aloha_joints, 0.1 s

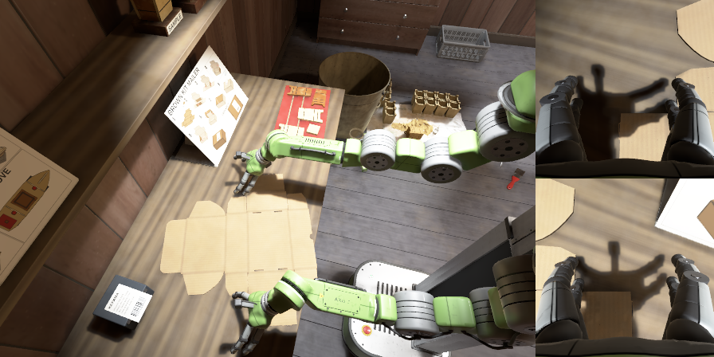R joints -1 32 44 11 21 -59 83, 796 -171 34, 59 8 -80, 31 -94 14, 126, tips 18 -74 147, 18 74 147, -18 74 147, -18 -74 147. L joints 7 -10 57 61 11 -86 124, 628 326 35, 52 30 -80, 32 -94 -15, 126, tips 18 74 147, 18 -74 147, -18 -74 147, -18 73 147. Torso joints 680. Base. Camera 482 444 996, 18 -54 -83, -96 -27 -3
[0.125, -0.183, 0.989, 1.064, 0.188, -1.506, 2.168, 1.00, 0.018, 0.074, 0.147, 0.018, -0.074, 0.147, -0.018, -0.074, 0.147, -0.018, 0.073, 0.147, -0.010, 0.564, 0.766, 0.186, 0.375, -1.024, 1.448, 1.00, 0.018, -0.074, 0.147, 0.018, 0.074, 0.147, -0.018, 0.074, 0.147, -0.018, -0.074, 0.147, 0.680, 0.000, 0.000, 0.000]

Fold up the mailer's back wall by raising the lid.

[0.121, -0.183, 0.986, 1.061, 0.183, -1.508, 2.170, 1.00, 0.018, 0.074, 0.147, 0.018, -0.074, 0.147, -0.018, -0.074, 0.147, -0.018, 0.074, 0.147, -0.011, 0.559, 0.764, 0.192, 0.370, -1.024, 1.447, 1.00, 0.018, -0.074, 0.147, 0.018, 0.074, 0.147, -0.018, 0.074, 0.147, -0.018, -0.074, 0.147, 0.680, 0.000, 0.000, 0.000]
